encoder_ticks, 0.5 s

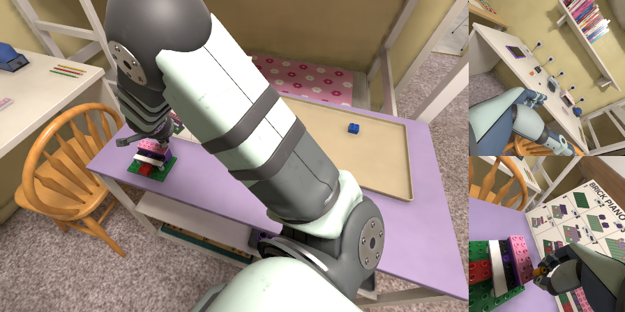R joints 139 -10 1 110 18 1 42, 548 -229 84, 4 3 -100, 81 -59 2, 8, tips 13 27 104, 20 50 105, 6 45 105, -9 35 48. L joints 150 39 -21 142 -67 50 17, 501 261 257, 78 -62 9, -61 -73 31, 81, tips 13 10 103, 18 -89 104, 3 -89 105, -11 -90 102. Torso joints 624. Base. Head -47 53. Camera 104 -54 589, 40 -44 -80, -74 -68 0
3627,1933,2064,3294,2252,2058,2525,8,13,27,104,20,50,105,6,45,105,-9,35,48,3755,2488,1812,3660,1287,2612,2240,81,13,10,103,18,-89,104,3,-89,105,-11,-90,102,624,0,0,2048,1509,2653

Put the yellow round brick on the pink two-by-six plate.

3616,1931,2064,3291,2254,2065,2529,0,14,33,102,19,46,104,5,43,104,-9,35,48,3755,2488,1812,3660,1287,2612,2240,81,13,10,103,18,-89,104,3,-89,105,-11,-90,102,624,0,0,2048,1510,2653
